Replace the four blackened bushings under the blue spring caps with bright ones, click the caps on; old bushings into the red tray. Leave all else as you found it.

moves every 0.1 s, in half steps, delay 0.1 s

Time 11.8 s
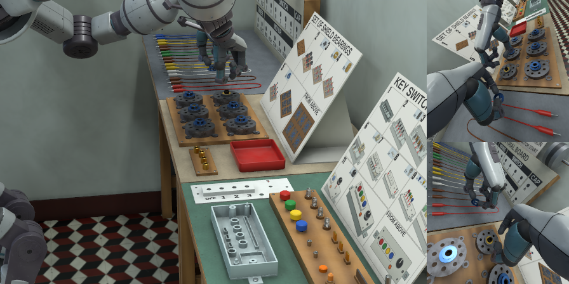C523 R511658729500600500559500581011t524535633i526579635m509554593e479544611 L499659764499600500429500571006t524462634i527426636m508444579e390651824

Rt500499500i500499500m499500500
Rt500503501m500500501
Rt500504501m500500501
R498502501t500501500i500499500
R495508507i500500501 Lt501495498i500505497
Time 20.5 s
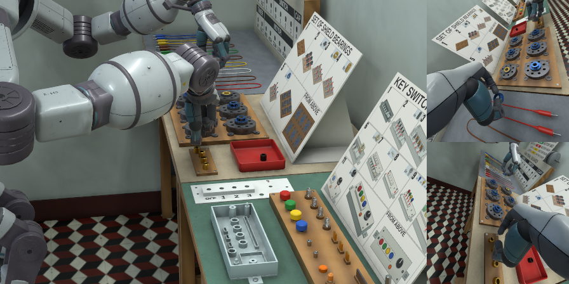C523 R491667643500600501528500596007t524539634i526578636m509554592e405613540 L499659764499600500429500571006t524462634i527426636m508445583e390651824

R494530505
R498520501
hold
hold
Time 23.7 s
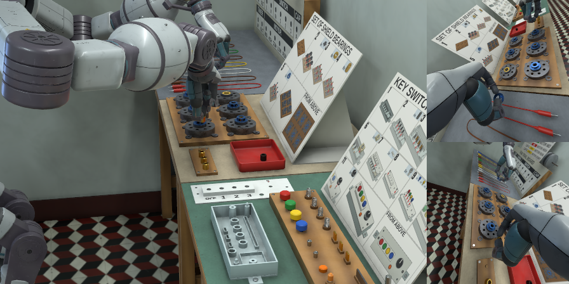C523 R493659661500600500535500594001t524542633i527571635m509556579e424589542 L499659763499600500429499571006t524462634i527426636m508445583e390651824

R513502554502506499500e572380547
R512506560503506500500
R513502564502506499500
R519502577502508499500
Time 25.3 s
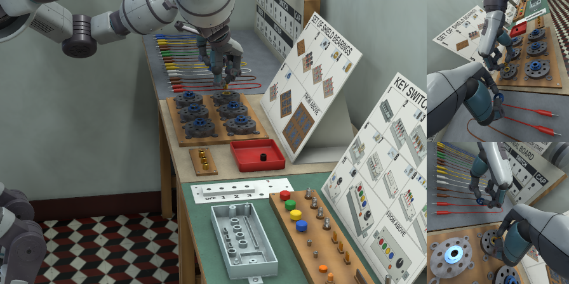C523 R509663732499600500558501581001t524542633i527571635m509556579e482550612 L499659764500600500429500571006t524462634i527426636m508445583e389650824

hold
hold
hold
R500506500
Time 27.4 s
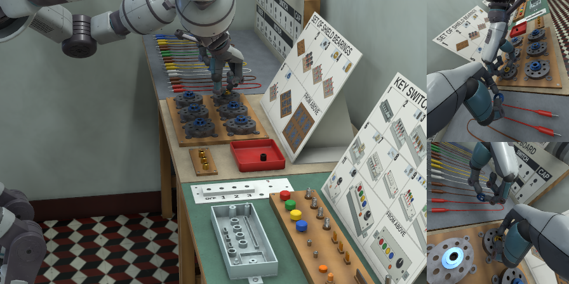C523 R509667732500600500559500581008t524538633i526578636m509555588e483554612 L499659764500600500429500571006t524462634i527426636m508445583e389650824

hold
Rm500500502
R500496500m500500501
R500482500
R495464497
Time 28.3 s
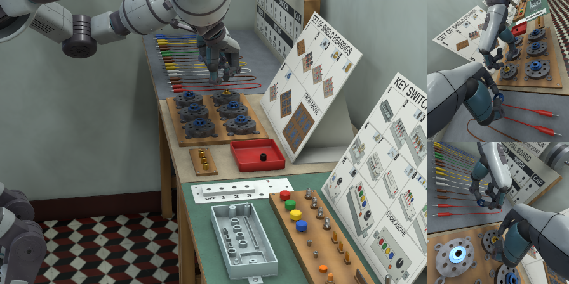C523 R504657728501600500559499581008t524538633i526579636m509554593e478547604 L499659763500600499429500571006t524462634i527426636m508445583e389651823

R420494436497486503500t500489501i499510499 L516500443
R420500436497484503500t500489502i499510501e465508431 L523502427
R420502436498484504500t497489506i498511507e461508433 L526502415
R421502438498484504500t496489512i497511513e460506437 L526502412
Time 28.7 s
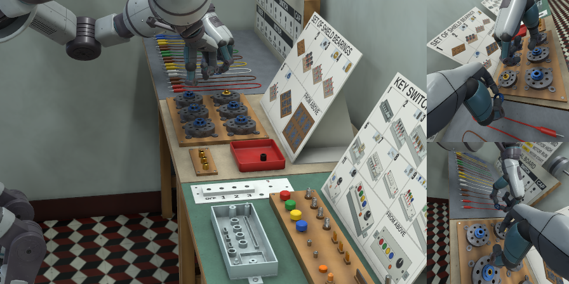C523 R489655716500600498551501586025t524527635i525589635m509554593e472547592 L502660753500600499429500571006t524462634i527426636m508445583e395651818

R428502445497484503500t498491514i497510516e463504445 L524506419
R437502454495484504500t500492512i498508512e468502454 L520510432
R454502465495484504500t503492507i500505505e475494469 L515516455
R467502475497486503500t502488503i500510501e482490484 L510520474i500503499
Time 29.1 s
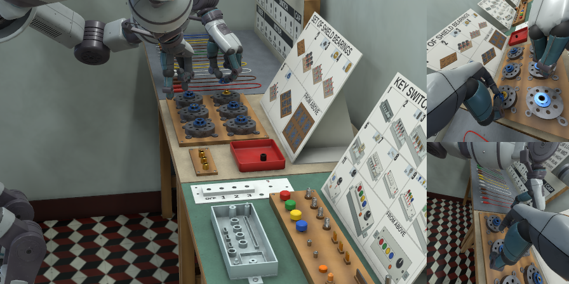C523 R472656703499600497540504592047t521512651i521605654m509554593e463548578 L508661734500600500429500571006t524462634i527426636m508445583e404653807

R483502488t502489501i500512500e492490493 L504514489
R495500497t501490500i500510500e498494501
R500500500498498501500t498494500e501496502
hold
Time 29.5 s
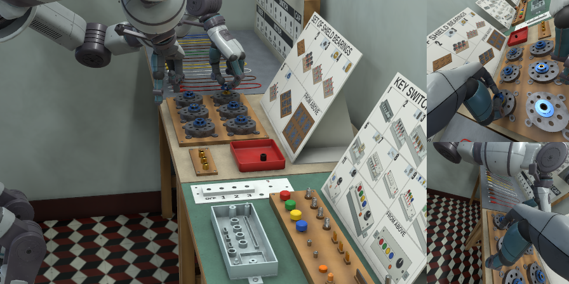C523 R469656701499600496535504593064t524501653i521617654m509554593e461547576 L509663732500600500429500571006t525462633i527426636m508445583e404653806

hold
L500506500t501495498i501504498
L501512502i501505498m500500499
L501516502t501494498m500500498
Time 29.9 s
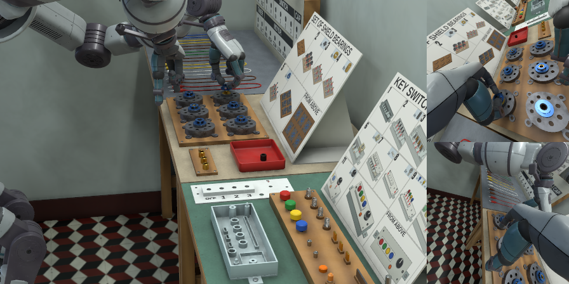C523 R469656701499600495534505594068t521497653i521618654m509554593e462547577 L509664732500600500429500571006t525462633i527426636m508445583e404653806

L500516500i501505497m500500497
L498518501
L498516501
L500512500i501506497m500499499
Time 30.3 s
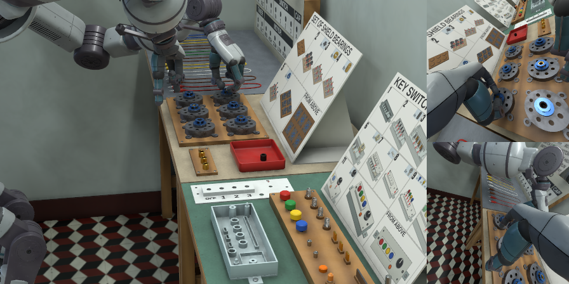C523 R469656701499600495534505594068t521497653i521618654m509554593e462547577 L509667732500600499429500571006t525461633i527426636m508445580e403655805

Lt501495498i501505498
L500508500t500498500i500502500m501500500
L498506501t500501500i500500501m500501501
Li500499500
L498504501i500498500
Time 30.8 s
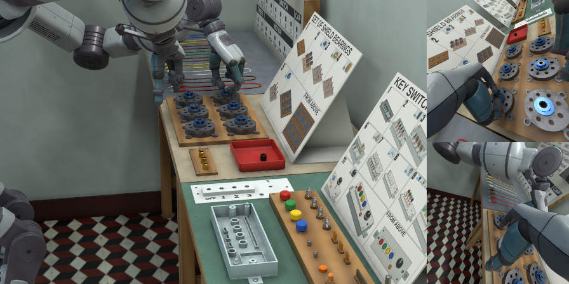C523 R469656701499600495534505594068t521497653i521618654m509554593e462547577 L509667732500600499429500571006t525462633i527426636m509445579e403655805

Lt500502500
Lt500504500i499496500
Lt500507501i499491500m500501504
Lt500504500i499491500m500500507
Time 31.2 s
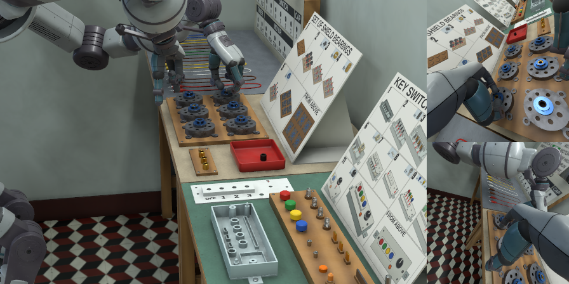C523 R469656701499600495534505594068t521497653i521618654m509554593e462547577 L509668732500600500429500571009t524464633i526423635m508445580e402655805

Lt500501500i500496500m500500507
L500496500t500498500i500501500m500500509
L494480499t500499499i500503499
L484464500t500496498i500505498m500500502
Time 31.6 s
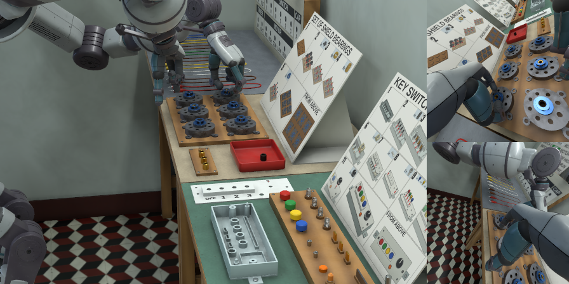C523 R469656701499600495534505594068t521497653i521618654m509554593e462547577 L509668732500600500429500571016t524467633i526416635m508446588e402655806

L452464498t499500500i500501500m500500501
L419476496t500498500i500502500m500500499
L407492496t500501501i500499501m500500502
L414500495501502502500
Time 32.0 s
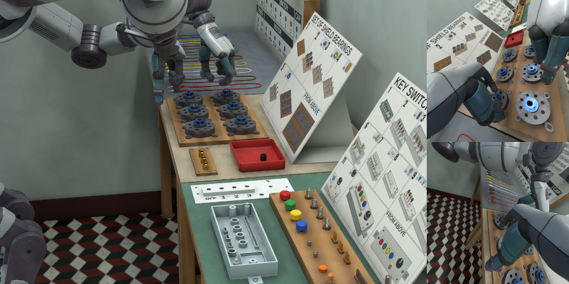C523 R469656701498600495534505594068t521497653i521618654m509554593e462547577 L499661732500600500429500571012t524465633i526419635m508446592e399655809

L431506494
L452504495
L476502499
hold
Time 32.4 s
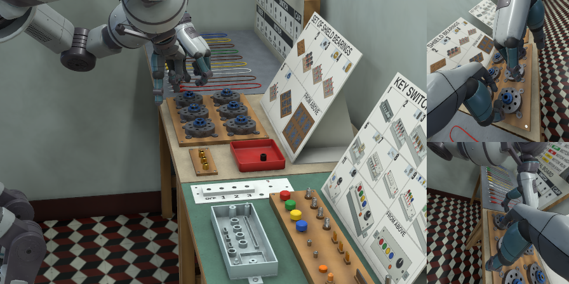C523 R469656701499600495534505594068t521497653i521618654m509554593e462547577 L484661731501600500430500571013t524466633i526419635m508446593e390659814

L500502500
hold
hold
hold
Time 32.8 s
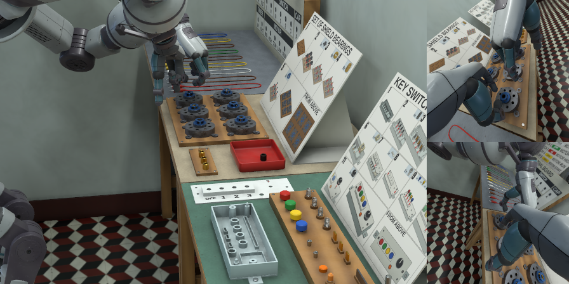C523 R469656701499600495534505594068t521497653i521618654m509554593e462547577 L483661731500600500430500571013t524466633i526419635m508446593e390659814

R509508511 L496510488
R519516523 L494522479
R521530526 L495530484
R516540520 L499530496
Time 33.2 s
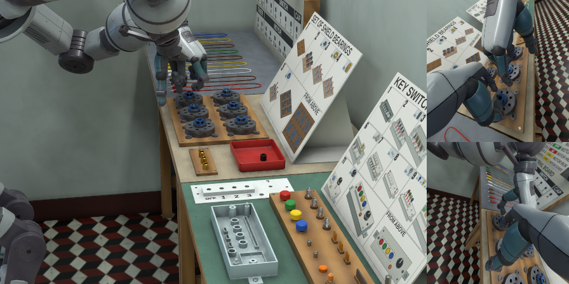C523 R472658704499600495534505594068t521497653i521618654m509554593e464547580 L482664728500600500430499571013t524466633i526419635m508446593e389660813

R509538511 L500518500
R503528503 L500506500
R499514498
Lt500499500i500502500
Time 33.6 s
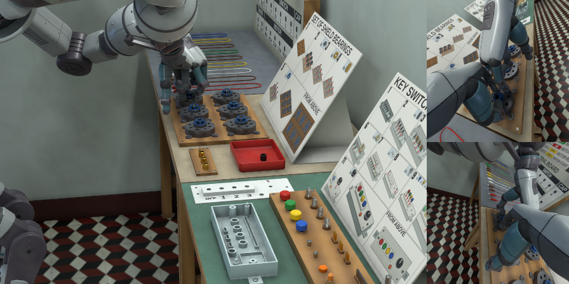C523 R473664706499600496534505594068t521497653i521618654m509554593e469551585 L482667728500600500430500571013t524466633i526419635m508446593e388662812

Lt500495500i500505500
Ri501499501
Li501505500
Lt500503500i501505500
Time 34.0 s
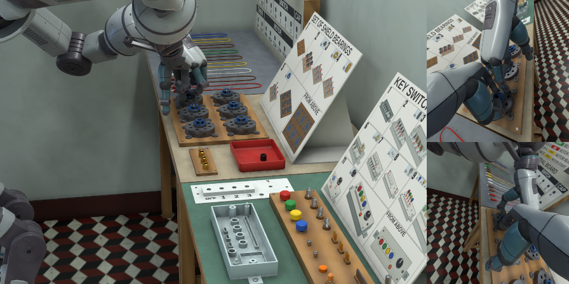C523 R473664706499600497534503594068t521497653i521618655m509554593e468552583 L482667728500600500430500571007t524462633i526423635m508446593e388662812

Li501505500
Lt500499499i500503498m500500499
Lt500497499i500502498m500500497
Lt500496499i500502498m500500496
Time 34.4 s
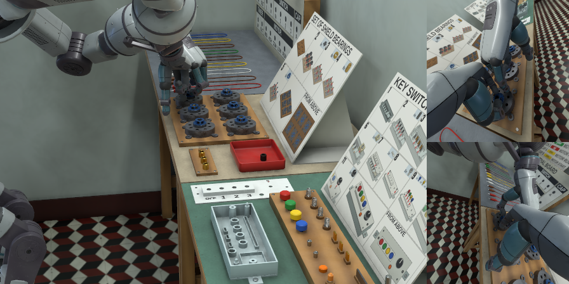C523 R473664706499600497534503594068t521497653i521618655m509554593e468552583 L482667728500600500430500571006t524463633i527426635m509446592e388662812

Lm500500496
Lt500497499i500504499m500500496
Lt501496499i501504499m500500496
Lm500500496
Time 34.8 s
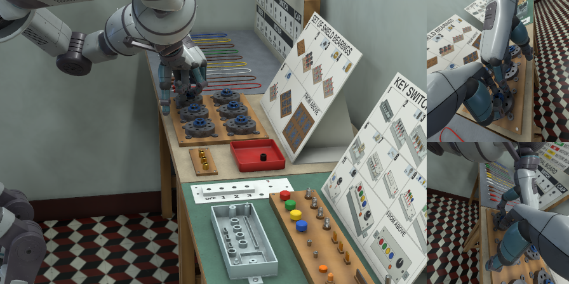C523 R473664706499600497534503594068t521497653i521618655m509554593e468552583 L482667728500600500430500571006t524462633i527426635m509446587e388662812

Lt501495499i501505499m500500496
Lm500500496
Ri501500500 Li501506498m500500496
Lt501493497i501507497
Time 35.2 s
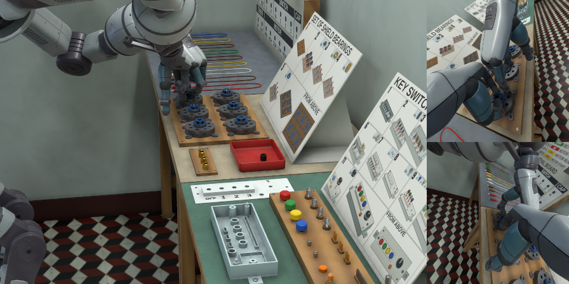C523 R473664706499600497534503594068t521497653i521618655m509554593e468552583 L482667728500600500430500571006t524462633i527426636m509446582e388662812

Lt501492497i501508496m500499497
L501500502
Ri501499500 L501498502t501491496i502509495
L501494502t501490496i502509496
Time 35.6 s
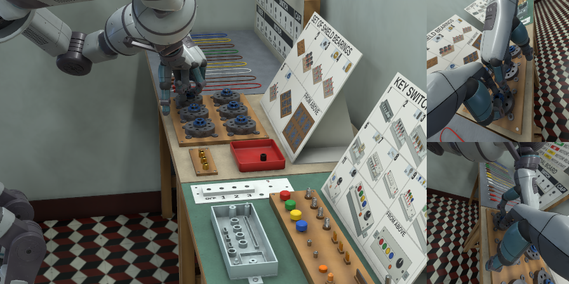C523 R473664706499600497535503594069t521497653i521619655m509554593e468552583 L482667728500600500430500571006t524462634i527427636m509445579e388662812

L500492500t500493497i501506497
Ri501499500 L500490500i501508497
L500492500t501492497i501508496
L501492502t501495498i501506498
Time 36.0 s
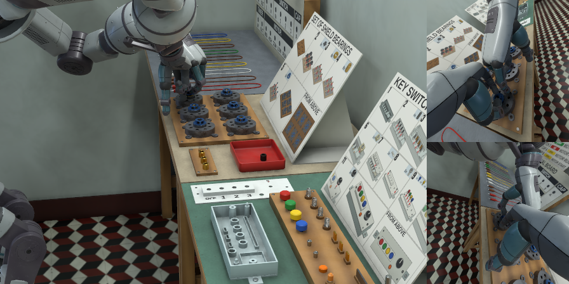C523 R473664706499600497535503594069t521497653i522619654m509554593e468552583 L482665728500600500430500571006t524462634i527427636m509445579e388661812

Ri501498500 L501488502
L497480513
Rt500501500i500495501 L493474526i501505497
R500498500497504503500t500505500i500492501 L485478551
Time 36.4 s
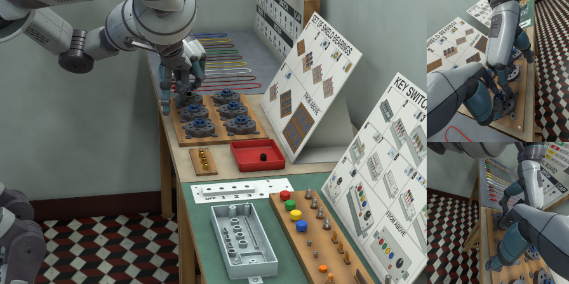C523 R473665706499600497534503594069t521498653i522619654m509554593e468552584 L482661731500600500430500571006t524462634i527427636m509445579e389659814

R500488500498510501500t500508500i500489501 L477486570
R500474503500512500500t500510500i500487500 L474494585t501494497i501506497
R503466507499510498500t500510499i500489494 L472498587
R512468521499510498500t500510495i501489488 L476500579i501505497
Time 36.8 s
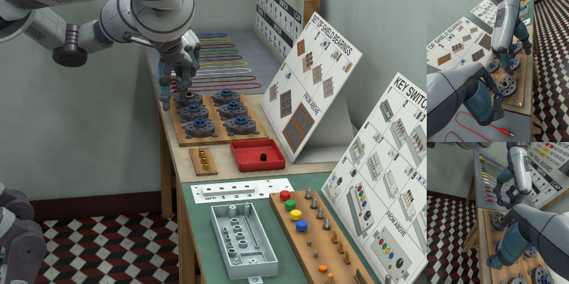C523 R474660707499600497541503591050t521508653i522603653m509554593e467551582 L476659747500600500430500571006t524462634i527427636m509445579e379657825

R521478535500510500500t501511488i502491484 L480500568t501494498
R527492545500510500500t502510484i502492487 L485502551
R529500549502512499500t502507486i502491492 L491502536
R527504545503512497500t501507491i501490497 L494502518i501505498
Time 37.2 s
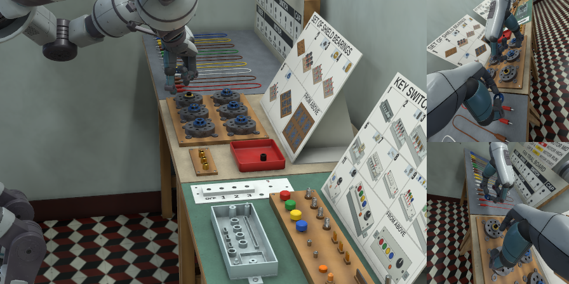C523 R478657714499600497547503588032t523521640i524592637m509554593e470549588 L473659758500600500430500571006t524462634i527427636m509445579e372655830

R521504539503510497500t500508496i501491499
R519504533502510499500t500510498 L500500500
R517504527502510499500i500495500
R513502523503510497500t501506500i501495501
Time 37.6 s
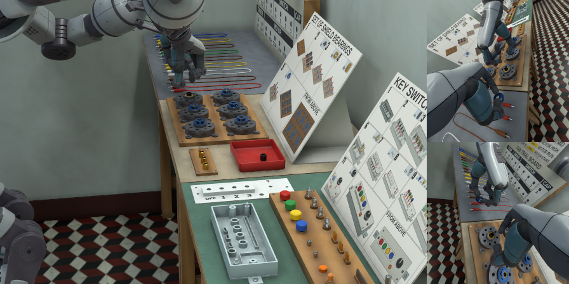C523 R483658723499600499555502583015t524532633i526581635m509554593e477550599 L473659760500600500430500571006t524462634i527427636m509445579e370655831

R510502515503510497500t500506500i500496500
Rt500498499i500498499
R501500502502502499500t500501499i501495498m500500497
Rt500499500i500500501m499500500
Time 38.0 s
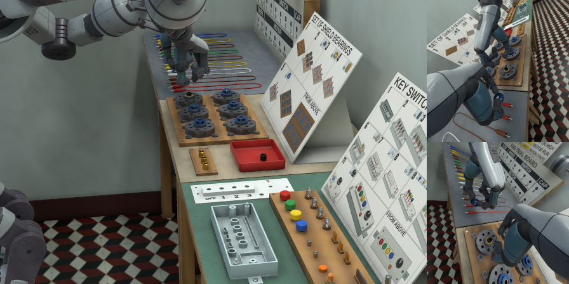C523 R485658725500600500559500581011t524534633i526577635m509554592e478552600 L473659760500600500430500571006t524462634i527427636m509445579e370655831

Rt500503501i500501501m500500501
R498502501t500500501i500501500 L500500500
R493508508t500503499i500497498m500500498 Lt501495498
R490518516t500502500i500501500m500501500 Li501504498m500500501
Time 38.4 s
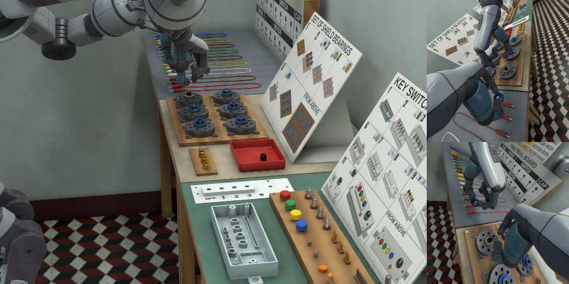C523 R484658725500600500559499581009t524536634i527577635m509554593e478552600 L473659760500600500430500571006t524462634i527427636m509445579e370655831

R491530515t500502500m500500501
R495538509 Li500504498m500500502
R498534504
R498526501 Lt500496498m500500502
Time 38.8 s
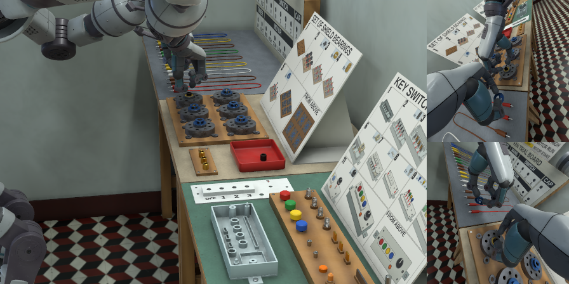C523 R483666728500600500559500581007t524538633i527578635m509554593e481557605 L473659760500600500430500571006t524462634i527427636m509445580e370655831

R500514500500500500500
hold
hold
Rt500502500i500498500
Rt500505500i500495500
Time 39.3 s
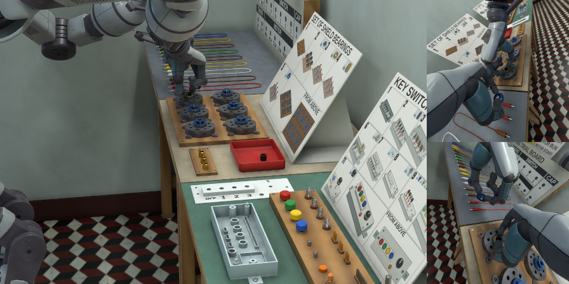C523 R483668728500600500559500581007t524538633i527578635m509554593e481558605 L473659760500600500430500571006t524462634i527427636m509445582e370655831

hold
Rt500504500i501495500
Rt500503500i501495500
Rt500498500i500499500
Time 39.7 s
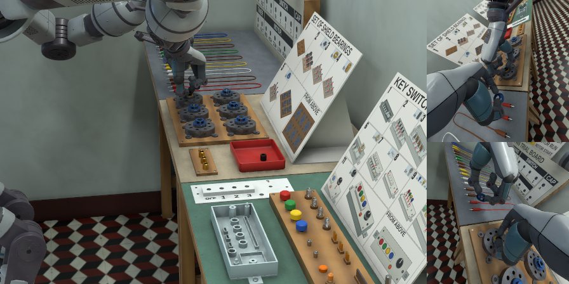C523 R483667728500600500559500581000t524543634i527573636m509554593e481558605 L473659760500600500430500571006t524462634i527427636m509445582e370655831

Rt500500498i500498498m500500499
Rt500503497i500496497m500499496
Rt501506497i501495497
Rt501505498i501497498m500500496
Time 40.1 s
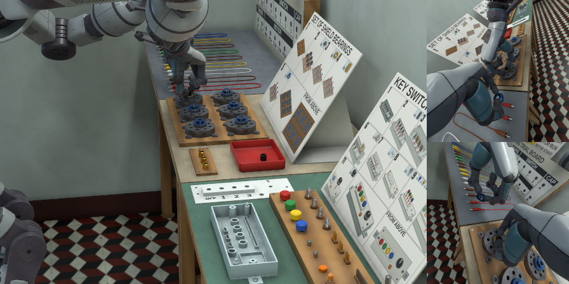C523 R483667728500600500559500581000t524542633i527572635m509554591e481558605 L473659760500600500430500571006t524462634i527427636m509445582e370655831

Rt500504499i500497499m500500496
Rt500503499i500498499m500500496
Rm500500496
Rm500500497
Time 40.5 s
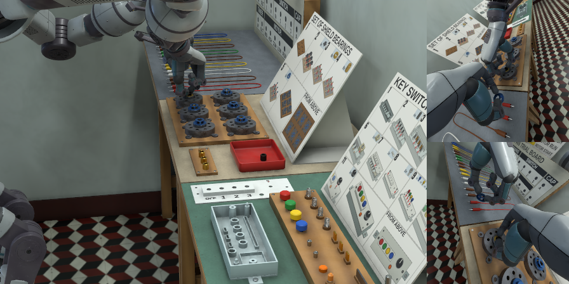C523 R483667728500600500559500581000t524543633i527572635m509554586e481558605 L473659760500600500430500571006t524462634i527427636m509445582e370655831

R500496500m500501497
R500492500
R500488500e497498497
R499484498e495498491
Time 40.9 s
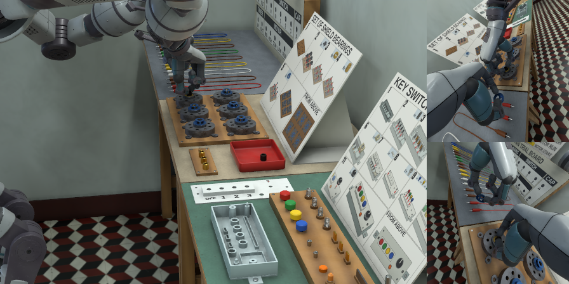C523 R483666728500600500559500581000t524543633i527572635m509555583e481558605 L473659760500600500430500571006t524462634i527427636m509445582e370655831

R502476490e490486485
R508472478
R523470453
R532484422t501502500
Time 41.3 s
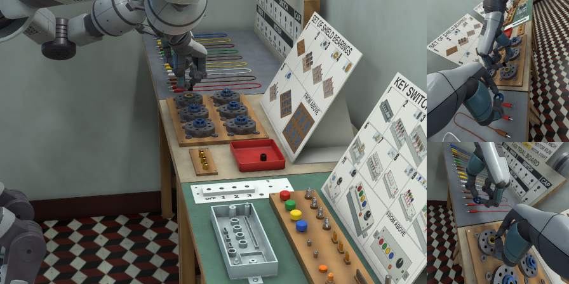C523 R485661723501600500559500581000t524543633i527572635m509555582e477554598 L473659760500600500430500571006t524462634i527427636m509445582e370655831

R543490404i501497499
R545498397t501503499m500500499e439504403
R547500395t501504498i501496498m500501498e436510408
R547500395t500505498e434510415
